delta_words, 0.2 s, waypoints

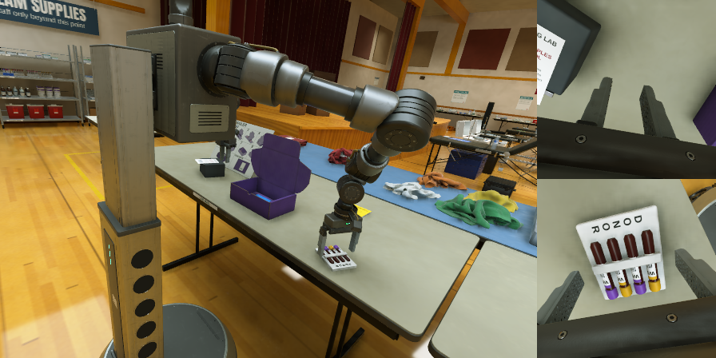R 271 481 752, 0 100 -1, -94 0 -34, 108. L -183 397 1356, 0 100 0, 72 0 -69, 34. Base. Camera 1319, 4 33 94, 99 -11 0

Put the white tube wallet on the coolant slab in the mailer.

R down 21 near 1 tipaway 0 L up 1 near 1 tipaway 0 B500500500
